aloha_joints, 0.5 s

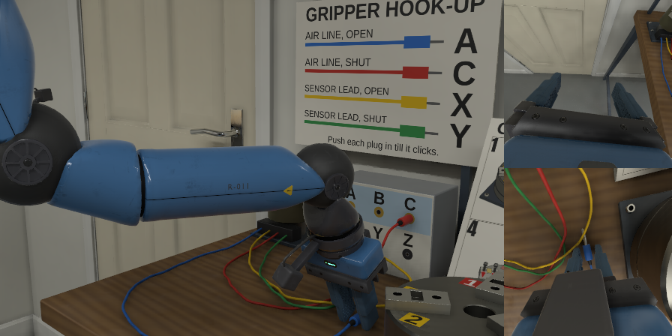R joints 29 11 77 10 -67 -27, 533 -429 867, 39 -3 -92, -9 -100 0, 26. L joints 3 -13 115 8 -55 163, 517 211 987, 73 -8 -68, -18 -98 -8, 94. Torso joints 806. Base. Camera -96 -754 1209, 76 61 -20, 63 -78 -1
[0.052, -0.222, 2.003, 0.147, -0.966, 2.837, 1.00, 0.512, 0.186, 1.350, 0.177, -1.171, -0.463, 0.28, 0.806, 0.000, 0.000, 0.000]

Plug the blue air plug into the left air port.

[0.052, -0.224, 2.005, 0.147, -0.966, 2.837, 1.00, 0.522, 0.161, 1.387, 0.180, -1.183, -0.473, 0.00, 0.806, 0.000, 0.000, 0.000]
